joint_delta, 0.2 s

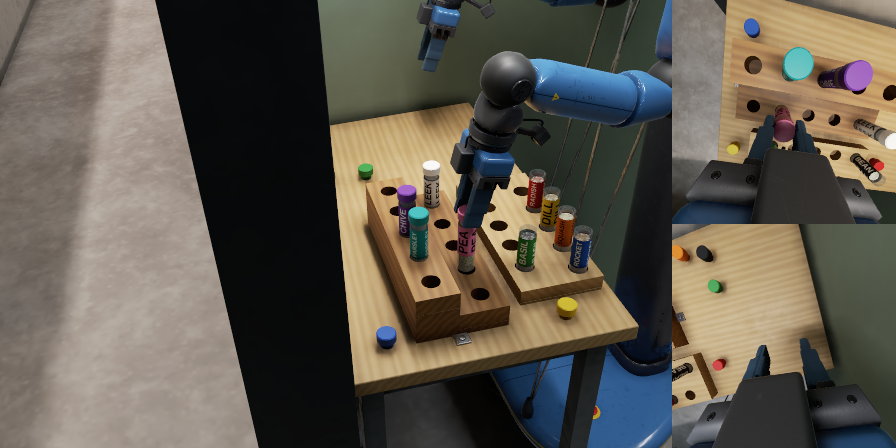R joints 9 -23 136 0 -96 0, 342 -255 174, 29 -4 -96, -15 -99 0, 44. L joints 8 -3 116 3 -101 -9, 451 258 155, 22 -2 -98, -3 -100 1, 29. Torso joints 843. Base. Camera 808 1117 832, -14 -79 -60, -97 23 -8

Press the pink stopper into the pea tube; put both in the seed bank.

L500498491500512499491 B500500500
